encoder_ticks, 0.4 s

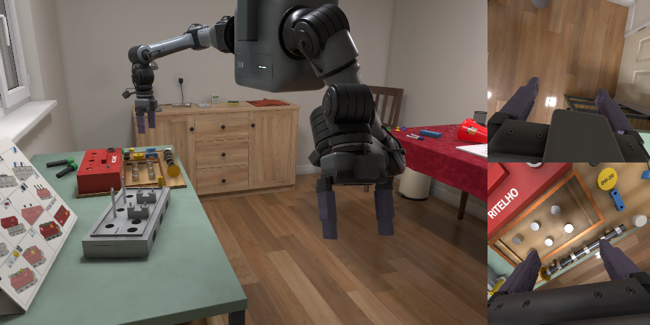R joints 83 98 -98 116 -76 -6 -37, 290 -521 180, 0 0 -100, -59 -81 0, 94. L joints -25 18 41 134 46 -108 9, 221 595 227, 16 41 -90, 98 -19 9, 94. Torso joints 576. Base. Camera 634 980 511, -45 -84 -31, -88 47 1
2991,3166,937,3370,1181,1985,1631,94,1758,2249,2513,3575,2573,823,2151,94,576,0,0,2048

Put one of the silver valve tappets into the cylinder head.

2931,3132,885,3329,1290,1956,1613,55,1758,2249,2513,3575,2573,823,2151,94,576,0,0,2048
